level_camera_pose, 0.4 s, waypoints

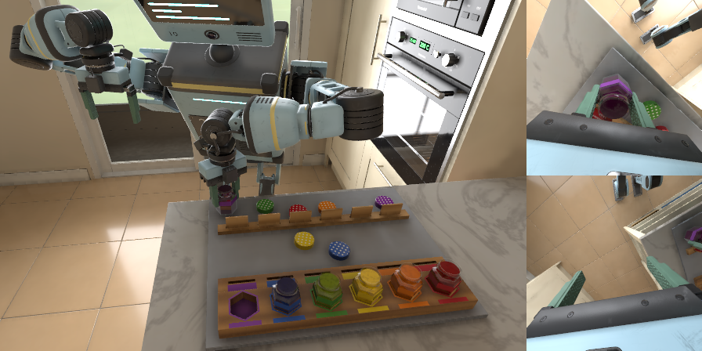R -380 353 762, 0 100 0, 98 0 -20, 110. L -99 544 666, 0 100 0, 83 0 56, 50. Base. Camera 608, 0 58 82, 100 0 0
R405588440500600500598500480110 L475636416500600500583500556050 B500500500

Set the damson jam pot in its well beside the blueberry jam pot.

L479624399500600500588500547044
